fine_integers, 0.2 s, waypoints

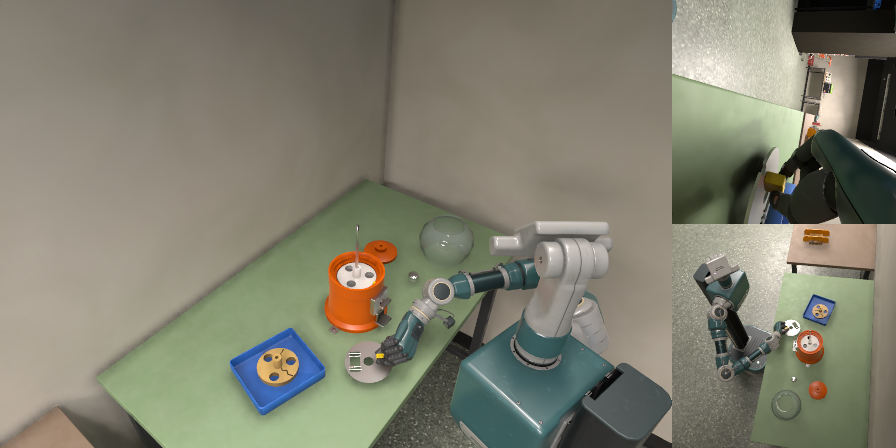R 391 28 893, 48 64 -60, -80 60 0, 1, tips 15 35 124, 17 58 125, 6 45 63, -10 41 56, -21 41 51. Base. Camera -162 555 1910, 64 -46 -61, -59 -81 -1
39058,2775,89297,-10127,20257,5008,113,1544,3505,12406,1688,5759,12533,642,4477,6341,-1010,4149,5645,-2149,4065,5146,0,0,0

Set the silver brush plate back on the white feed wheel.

39095,2743,92666,-10138,20245,5010,38,1832,6286,11221,2108,3128,11223,638,4398,6304,-1010,4349,5545,-2111,4069,5134,33,1,9
